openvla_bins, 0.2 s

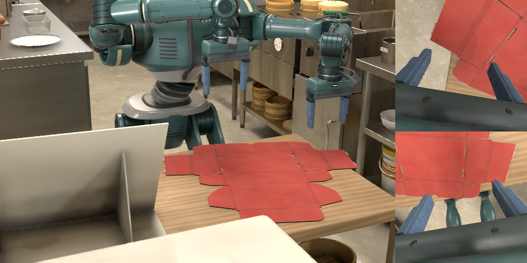R 70 -112 1590, 0 93 36, -93 13 -34, 91. L 346 -28 1684, 0 93 36, -93 12 -33, 87. Base. Camera 680, 0 -93 -36

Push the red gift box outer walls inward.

123 140 137 128 128 128 159 124 130 128 128 128 128 158 128 128 128
